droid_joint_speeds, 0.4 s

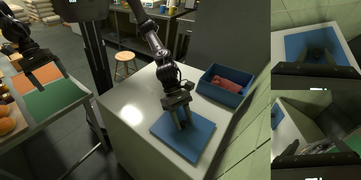R joints 104 69 -121 128 -43 -18 -32, 461 -180 160, 44 29 -85, -5 -94 -34, 110. L joints 32 18 -22 60 -10 -47 -140, 732 278 34, 66 12 -75, 18 -98 0, 50. Torso joints 818. Base. Camera 959 26 478, -72 20 -67, 30 95 -4

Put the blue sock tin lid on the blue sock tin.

[0.00, 0.00, 0.00, 0.00, 0.00, 0.00, 0.00, 0.00, 0.01, 0.00, -0.01, -0.02, 0.01, 0.01, 0.00, 0.91, 0.000, 0.000, 0.000, 0.000]
